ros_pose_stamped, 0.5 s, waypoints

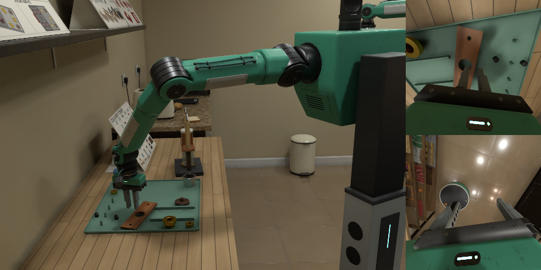R 374 -444 1349, 0 0 -100, 0 -100 0, 110. L 320 731 908, 5 -6 -100, 71 71 -1, 21. Camera -974 1066 1555, 86 -42 -29, -44 -90 -3
right_pose: {position: {x: 0.3744, y: -0.4436, z: 1.3493}, orientation: {x: -1.000, y: 0.000, z: 0.001, w: 0.000}}
right_gripper: {position: 0.1100}
left_pose: {position: {x: 0.3201, y: 0.7311, z: 0.9084}, orientation: {x: 0.381, y: 0.924, z: -0.017, w: 0.034}}
left_gripper: {position: 0.0207}

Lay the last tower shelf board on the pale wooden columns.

right_pose: {position: {x: 0.3741, y: -0.4438, z: 1.3493}, orientation: {x: -1.000, y: 0.001, z: 0.001, w: 0.001}}
left_pose: {position: {x: 0.3245, y: 0.7280, z: 0.8748}, orientation: {x: 0.383, y: 0.923, z: -0.016, w: 0.033}}
